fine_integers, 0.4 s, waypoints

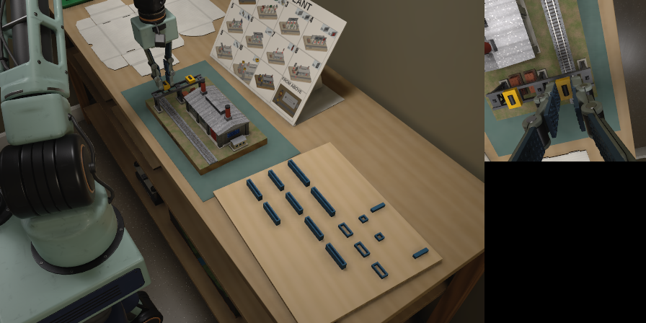R 396 441 115, 0 -1 -100, -100 2 0, 17. Base. Camera 22 -524 871, 37 58 -73, 83 -55 -2
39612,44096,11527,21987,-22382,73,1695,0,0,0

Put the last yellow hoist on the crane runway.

39608,44094,10986,22005,-22361,76,14,-3,-3,0
